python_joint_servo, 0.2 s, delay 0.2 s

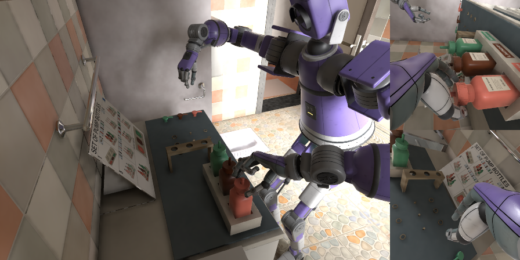R joints 133 99 -93 120 102 -68 -12, 394 -361 1066, 0 0 -100, 84 54 0, 10, tips 15 29 124, 15 65 125, 6 43 74, -10 40 65. L joints 80 83 -69 130 91 -20 -73, 462 178 991, 74 -14 -65, 10 99 -10, 53, tips 14 -13 125, 24 -81 126, 6 -81 125, -10 -42 59. Torso joints 434. Base. Camera 744 548 1497, -30 -76 -57, -92 40 -5
right.servo_j([2.327, 1.731, -1.626, 2.095, 1.781, -1.180, -0.210])
right.gripper.move(0.010)
right.move_thumb(0.015, 0.029, 0.124)
right.move_index(0.015, 0.065, 0.125)
right.move_middle(0.006, 0.043, 0.074)
right.move_ring(-0.010, 0.040, 0.065)
left.servo_j([1.392, 1.443, -1.203, 2.272, 1.591, -0.345, -1.281])
left.gripper.move(0.053)
left.move_thumb(0.014, -0.013, 0.125)
left.move_index(0.024, -0.081, 0.126)
left.move_middle(0.006, -0.081, 0.125)
left.move_ring(-0.010, -0.042, 0.059)
torso.move(0.434)
base.move(0.000, 0.000, 0.000)

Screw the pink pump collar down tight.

right.move_middle(0.007, 0.043, 0.074)
right.move_ring(-0.010, 0.041, 0.066)
left.servo_j([1.386, 1.399, -1.152, 2.357, 1.024, -0.507, -0.540])
left.gripper.move(0.055)
left.move_thumb(0.014, -0.011, 0.125)
left.move_index(0.024, -0.082, 0.126)
left.move_middle(0.006, -0.082, 0.125)
left.move_ring(-0.010, -0.040, 0.066)
